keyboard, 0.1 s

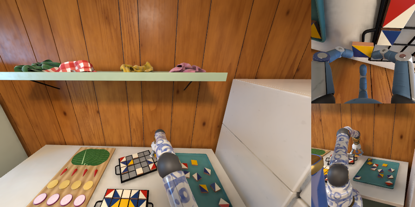R 0 700 717, -12 94 33, -99 -15 8, 41, tips 0 -34 134, 25 16 134, -19 11 130. Base. Camera 768, 0 35 94, 100 0 0

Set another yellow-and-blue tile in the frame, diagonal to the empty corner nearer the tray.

> a21 f1 s2 x15
